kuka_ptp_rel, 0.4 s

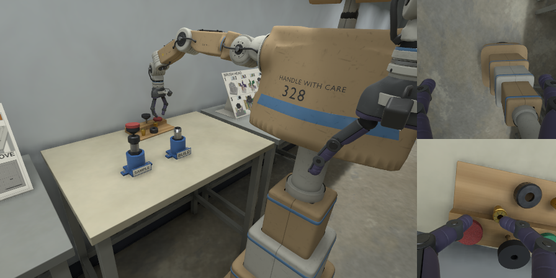R joints 11 99 -88 45 -21 51 63, 30 -804 86, 0 0 -100, 98 19 0, 33, tips 0 -26 146, 0 24 146. L joints 129 20 -105 100 -83 35 -103, 369 178 321, 0 0 -100, 0 -100 0, 126, tips 0 75 146, 0 -74 147. Torso joints 592. Base. Camera 707 186 506, -66 -61 -43, -69 72 4

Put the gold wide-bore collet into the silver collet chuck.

R: PTP_REL {A1 -33.80, A2 -2.03, A3 30.28, A4 -5.88, A5 4.23, A6 4.17, A7 13.21}
R: GRIP(34.4)
L: PTP_REL {A1 0.05, A2 0.15, A3 0.11, A4 0.28, A5 0.00, A6 -0.02, A7 0.17}
